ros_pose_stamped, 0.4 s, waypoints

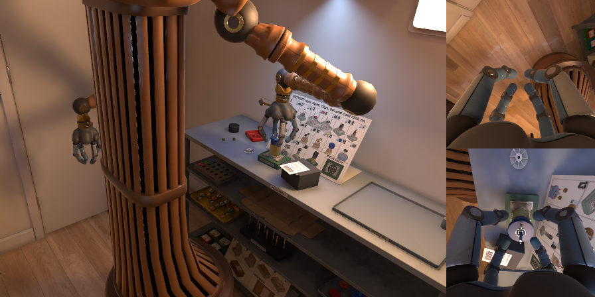R 493 -125 921, 0 0 -100, 78 -62 0, 75, tips 0 -48 178, 48 0 178, 0 47 178, -46 0 178. L -115 559 702, 0 0 -100, 99 17 0, 30, tips 0 25 179, 24 0 179, 0 -25 179, -25 0 179. Base. Camera -652 -1023 1589, 60 66 -45, 76 -65 5
right_pose: {position: {x: 0.4934, y: -0.1249, z: 0.9212}, orientation: {x: -0.901, y: -0.434, z: 0.002, w: 0.000}}
right_gripper: {position: 0.0752}
right_thumb: {thumb_x: 0.0000, thumb_y: -0.0482, thumb_z: 0.1784}
right_index: {index_x: 0.0479, index_y: 0.0002, index_z: 0.1781}
right_middle: {middle_x: 0.0000, middle_y: 0.0467, middle_z: 0.1783}
right_ring: {ring_x: -0.0460, ring_y: -0.0004, ring_z: 0.1783}
left_pose: {position: {x: -0.1149, y: 0.5587, z: 0.7017}, orientation: {x: -0.643, y: -0.766, z: 0.000, w: 0.001}}
left_gripper: {position: 0.0302}
left_thumb: {thumb_x: 0.0000, thumb_y: 0.0250, thumb_z: 0.1786}
left_index: {index_x: 0.0245, index_y: 0.0000, index_z: 0.1789}
left_middle: {middle_x: 0.0000, middle_y: -0.0248, middle_z: 0.1790}
left_ring: {ring_x: -0.0248, ring_y: 0.0000, ring_z: 0.1790}
base: {forward: 0.0000, left: 0.0000, turn_left: 0.000}

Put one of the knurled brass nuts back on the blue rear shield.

right_pose: {position: {x: 0.4937, y: -0.1248, z: 0.9262}, orientation: {x: -0.901, y: -0.434, z: 0.002, w: 0.000}}
right_gripper: {position: 0.0789}
right_thumb: {thumb_x: 0.0000, thumb_y: -0.0491, thumb_z: 0.1790}
right_index: {index_x: 0.0493, index_y: 0.0002, index_z: 0.1790}
right_middle: {middle_x: 0.0000, middle_y: 0.0492, middle_z: 0.1782}
right_ring: {ring_x: -0.0483, ring_y: -0.0004, ring_z: 0.1790}
left_pose: {position: {x: -0.1148, y: 0.5587, z: 0.7016}, orientation: {x: -0.643, y: -0.766, z: 0.000, w: 0.000}}
left_gripper: {position: 0.0303}
left_thumb: {thumb_x: 0.0000, thumb_y: 0.0245, thumb_z: 0.1794}
left_index: {index_x: 0.0245, index_y: 0.0000, index_z: 0.1792}
left_middle: {middle_x: 0.0000, middle_y: -0.0245, middle_z: 0.1792}
left_ring: {ring_x: -0.0244, ring_y: 0.0000, ring_z: 0.1792}
base: {forward: 0.0000, left: 0.0001, turn_left: 0.000}
